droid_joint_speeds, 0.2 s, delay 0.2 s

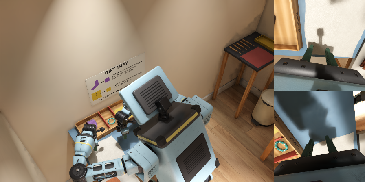R joints 121 -4 -94 94 -90 85 27, 388 110 77, 0 1 -100, -95 32 1, 40. L joints 118 64 -91 115 87 -87 -57, 461 316 77, 1 0 -100, -95 33 0, 40. Torso joints 359. Base. Camera -436 709 1623, 51 -46 -73, -69 -72 -3

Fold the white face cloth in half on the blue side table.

[0.00, -0.02, 0.00, -0.02, 0.00, 0.00, 0.00, 0.64, 0.00, 0.01, 0.00, 0.00, 0.00, 0.01, -0.02, 0.63, 0.000, 0.005, 0.010, 0.18]
